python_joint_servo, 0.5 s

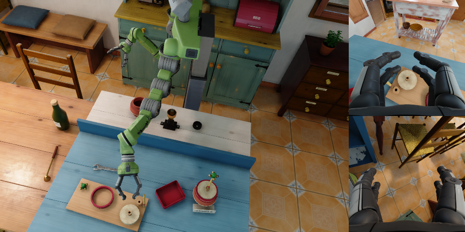R joints 6 -25 47 107 64 -116 65, 503 -133 0, 55 37 -74, 81 -45 38, 126, tips 18 -74 147, 18 74 147, -18 74 147, -18 -74 147. L joints 77 61 19 36 135 70 -83, 167 1010 217, -19 86 -48, 98 21 -1, 27, tips 18 22 146, 18 -21 145, -18 -21 145, -18 21 145. Torso joints 568. Base. Camera 34 1447 1363, -2 -63 -78, -99 -9 9
right.servo_j([0.110, -0.434, 0.825, 1.871, 1.125, -2.027, 1.127])
right.gripper.move(0.126)
right.move_thumb(0.018, -0.074, 0.147)
right.move_index(0.018, 0.074, 0.147)
right.move_middle(-0.018, 0.074, 0.147)
right.move_ring(-0.018, -0.074, 0.147)
left.servo_j([1.352, 1.063, 0.336, 0.620, 2.363, 1.213, -1.453])
left.gripper.move(0.027)
left.move_thumb(0.018, 0.022, 0.146)
left.move_index(0.018, -0.021, 0.145)
left.move_middle(-0.018, -0.021, 0.145)
left.move_ring(-0.018, 0.021, 0.145)
torso.move(0.568)
base.move(0.000, 0.000, 0.000)

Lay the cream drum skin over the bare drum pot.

right.servo_j([0.112, -0.434, 0.824, 1.870, 1.126, -2.027, 1.125])
left.servo_j([1.349, 1.066, 0.182, 0.571, 2.405, 0.966, -1.296])
left.gripper.move(0.035)
left.move_thumb(0.018, 0.025, 0.146)
left.move_index(0.018, -0.025, 0.146)
left.move_middle(-0.018, -0.025, 0.146)
left.move_ring(-0.018, 0.025, 0.146)
